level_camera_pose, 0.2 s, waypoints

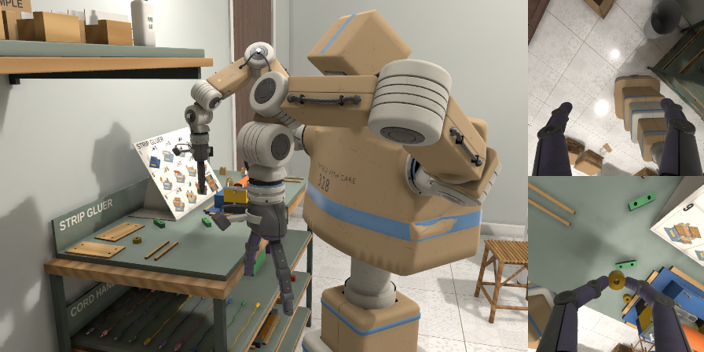R -205 398 1452, -1 100 1, -20 -1 98, 19, tips 0 -17 145, 0 18 146. L 2 359 699, 0 100 0, -42 0 91, 126, tips 0 75 146, 0 -74 147. Base. Camera 1354, 0 24 97, 100 1 0
R449599613499600501480499598019t500500500i500500500 L500590425500600500458500591126t500500500i500500500 B500500500

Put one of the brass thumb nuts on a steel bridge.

R455596624500600501491499600004t500519491i500471486
